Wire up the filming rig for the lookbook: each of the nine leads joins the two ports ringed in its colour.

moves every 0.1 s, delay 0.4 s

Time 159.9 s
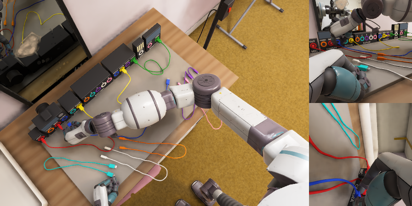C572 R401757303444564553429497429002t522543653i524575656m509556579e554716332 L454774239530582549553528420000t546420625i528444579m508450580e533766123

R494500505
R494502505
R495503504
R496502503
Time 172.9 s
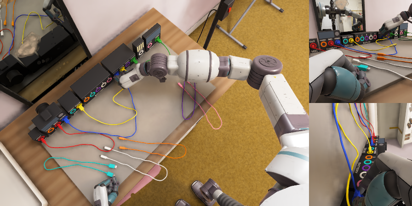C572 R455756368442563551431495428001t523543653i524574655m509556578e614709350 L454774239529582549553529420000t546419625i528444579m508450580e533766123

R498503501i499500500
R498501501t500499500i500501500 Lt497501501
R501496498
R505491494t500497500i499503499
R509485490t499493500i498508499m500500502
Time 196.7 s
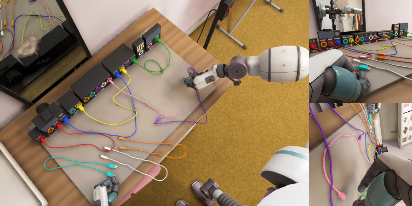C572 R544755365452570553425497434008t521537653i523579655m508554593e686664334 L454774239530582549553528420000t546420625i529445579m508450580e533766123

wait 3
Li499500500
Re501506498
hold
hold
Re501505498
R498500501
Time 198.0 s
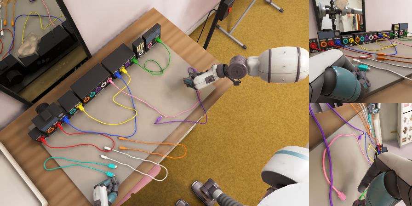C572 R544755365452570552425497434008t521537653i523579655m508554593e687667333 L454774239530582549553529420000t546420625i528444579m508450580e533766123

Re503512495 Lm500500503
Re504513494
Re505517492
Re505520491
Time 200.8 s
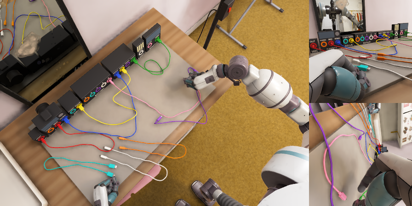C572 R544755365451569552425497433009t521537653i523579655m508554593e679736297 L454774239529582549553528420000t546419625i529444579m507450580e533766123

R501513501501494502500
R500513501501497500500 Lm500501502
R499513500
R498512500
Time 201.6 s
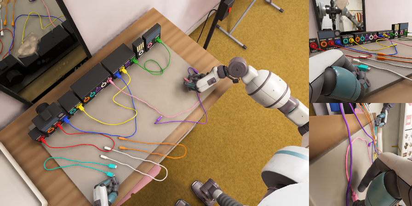C572 R545765365440565547437497422010t521536653i523579655m508554593e678738294 L454774239530582549553528420000t546419625i529444579m507450580e533766123

Rt501502500i500498500
R498502500t501505500i501495500
hold
Rt501505500i501494500
Rt500505500i501493500
Rt500505500i501492500
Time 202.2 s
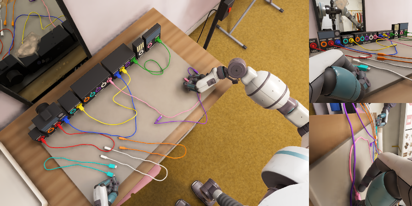C572 R545765365440565547437497423009t521537653i523580655m508554593e678738294 L454774239530582549553528420000t546419625i529444579m507450580e533766123

Rt500505500i501491499 Lm500501503
R499503502t500499500i501489499
Rt501504498i502489497
R499502502t502513496i503481494m500500497 Li500501501
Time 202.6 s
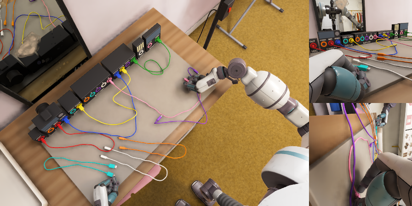C572 R545765365439565546437497422002t521543654i523577656m508554593e678738294 L454774239529582549553528420000t546419625i529444579m507450580e533766123

R499497502t503522492i505475490m500499496
R498490502t503526490i504477489
R496483502t503525491i503482492m500500496
R494480504t502516495i501488495m500500496
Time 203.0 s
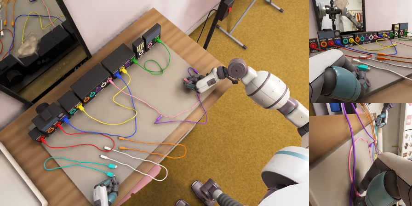C572 R545765365439565546437497422000t521544653i524571657m508554593e678738294 L454774239529582549553528420000t546419625i529444579m508450580e533766123

R489477510t502511497i502489496m500500496 Lm501500502
R482474516500501500500m500500496
R474474523500502500500t502510497m500500496
R467477530500503500500m500500496 Lm500500502
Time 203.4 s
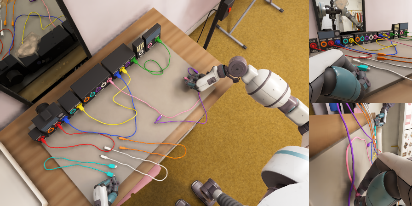C572 R545760366440565547437497423000t521546653i524571656m508554588e679736297 L454774239530582549553528420000t546419625i529444579m508450580e533766123

R460487535500504500500e460503532
R456497539500504500500t502513496i502485495m500501497
R454503540500504500500t503515495i503483494
R456505539500504500500t503518494i503481493
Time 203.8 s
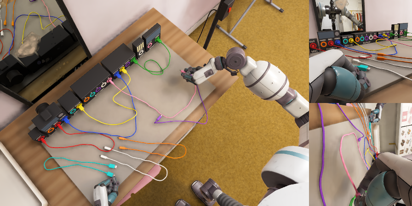C572 R536749374441565548435497424000t521545653i524571656m508554583e670734310 L454774239530582549553529420000t546419625i529444579m508450580e533766123

R461510533501503500500t504520493i504479492m500501499
R468514528501502500500t504522492i504476491
R475517522t504523492i505475490
R482517517i504475490
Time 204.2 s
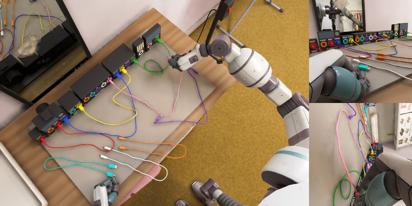C572 R518747391444565551431497428000t521546653i524571656m509555580e649736322 L454774239529582549553529420000t546419625i529444579m508450580e533766123

R488517510
R492513506
R496508503t506519493i504478492
R498503501t505512496i502485495m500500499
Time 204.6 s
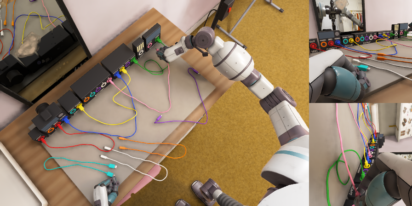C572 R506753402445565552430497429000t521547652i531571656m508556579e636737326 L454774239529582549553529420000t546419625i529444579m508450580e533766123

Rt505510497i502488496
Lm499500503
Rt503511497
R498502501t502512496i502486495m500500501
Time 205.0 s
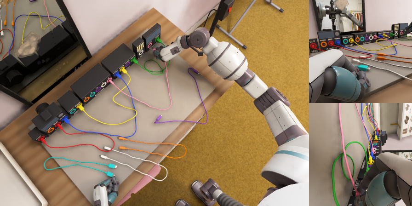C572 R504757405445565552429497429000t520547653i524571656m509556579e633738326 L454774239529582549553529420000t546419625i529444579m508450580e533766123

R496502503500501501500t502516495i503482494
R494501505501501501500t502517494 Lt497501501
R493501506502500501500
R493500507502500501500 Lm500501502
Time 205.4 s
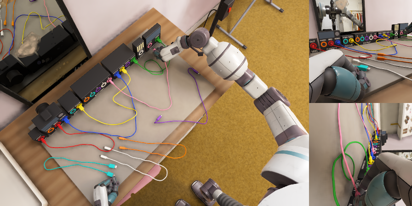C572 R504757405445565553429497429000t523545653i524572656m509556578e633738326 L454774239529582549553529420000t546419625i529444579m507450580e533766123

R493501506501500501500i503482493
R493501506
R493501505
R494501505
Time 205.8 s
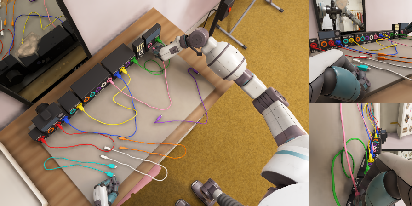C572 R502757407444563554429497430000t522546653i524572656m509556579e631739326 L454774239529582549553528420000t546419625i529444579m507450580e534766123

R495502506
R494502508t502520493i504478492
R493502509t503524491i505474490
R493503509t503527489i505471488
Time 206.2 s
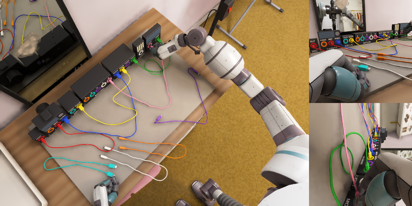C572 R500757409443562554429497430000t522546653i524571655m509556579e628739327 L454774239529582549553528420000t546420625i529445579m508450580e533766123

R494504507t503529487i504467484
Rt503530486i501462481
Rt504532485i504460480
Li499500500
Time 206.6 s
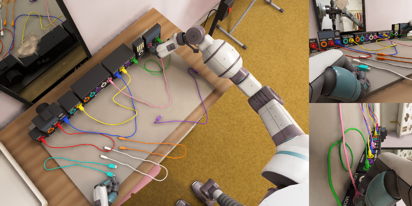C572 R498756411443562554429497429000t523548652i530572656m509556579e626738328 L454774239529582549553528420000t546419625i529445579m508450580e533766123

Rt504526489i505468486
R496502504t501510497i501487496
R498502502t500499500i499500500
R498503501i499500500
R498502501i500501500 Lt497500501
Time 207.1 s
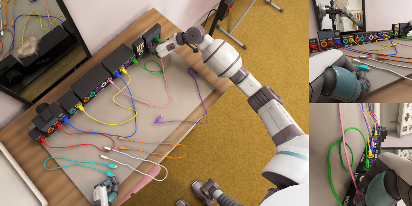C572 R498757411444562554429497429000t520549652i525572656m509556579e626738328 L454774239529582549553528420000t546419625i528444579m508450580e533766123

R501497499t501500500
R504492495t500498499i500502499 Li501500500
R509485490t500493500i499506499m500500502
R512481486t501492500i499505498m500501505
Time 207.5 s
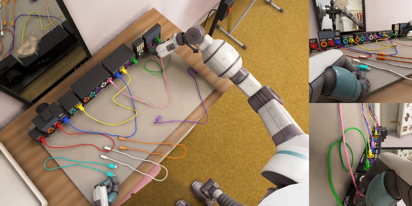C572 R498757411444562554429497430000t520546652i524574656m509556579e626738328 L454774239529582549553528420000t546420625i528444579m508450580e533766123

R509478479498499498500t501494501i499503499m500500506
R504480471495498495500m500498509
R490484461491496490500m500498507
R475492451487493486500m500499506
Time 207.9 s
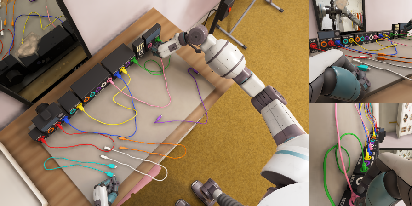C572 R503751407444562555429497430006t520541652i524579655m509556581e632737328 L454774239529582549553528420000t546419625i529444579m508450580e533766123

R467496446486492484500
R467498444486492485500i500499500m500500503
R468498444488493487500
R467499444490493488500e459502504
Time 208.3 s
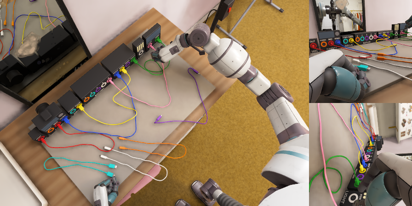C572 R500744390450575544433498426008t521538653i523579654m509554590e632733332 L454774239529582549553528420000t546419625i529444579m508450580e533766123

R468499443492492490500
R468500443494492493500
R470500443496493496500
R470501442498493498500
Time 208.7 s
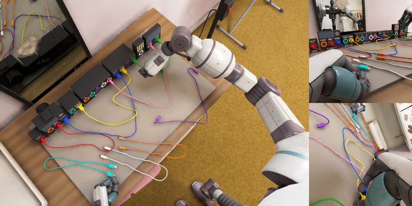C572 R487744365463589525440498420008t521538653i524579654m509554593e616731336 L454774239529582549553528420000t546419625i529444579m508450580e533766123

R471501442500493500500
R471501442501493503500
R473503442502494506500
R474506443503494508500
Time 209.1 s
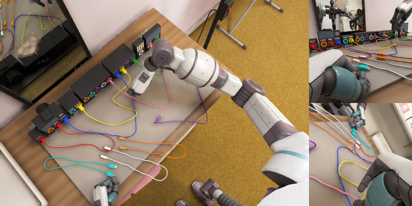C572 R475744340467593517449497414008t521538653i524579654m509554593e602734334 L454774239529582549553528420000t546419625i529444579m508450580e533766123

R474510443504493511500e489523474
R474513443505493514500
R476518444505494516500
R478520447506495517500
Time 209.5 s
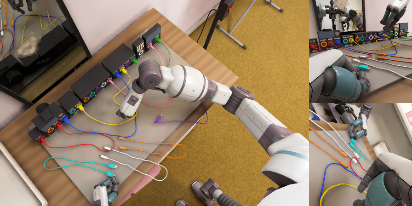C572 R463745315459590517457497410008t521538653i524579654m509554593e594740327 L454774239529582549553528420000t546419625i529444579m508450580e533766123

R481520454505495516500
R484516462504496514500 Lt497501501
R488513474503497510500
R492509484502498507500
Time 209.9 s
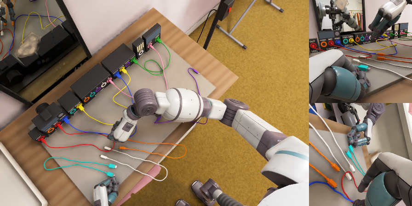C572 R452751291439577519466497406008t521538653i524579654m509554593e592751314 L454774239529582549553528420000t546419625i529444579m508450580e533766123

R495505493
hold
hold
hold
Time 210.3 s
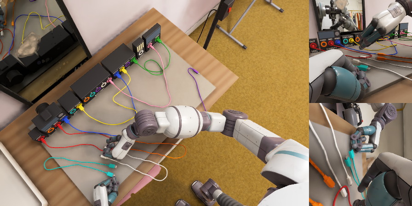C572 R446755278427565520471496404008t521538653i524579654m509554593e594757306 L454774239529582549553528420000t546419625i529444579m508450580e533766123

R504505499t500499500i499501500e506504496 Li500501501
R511509497 Lm500500502
R518513494i500501500
R521515494
R516518496
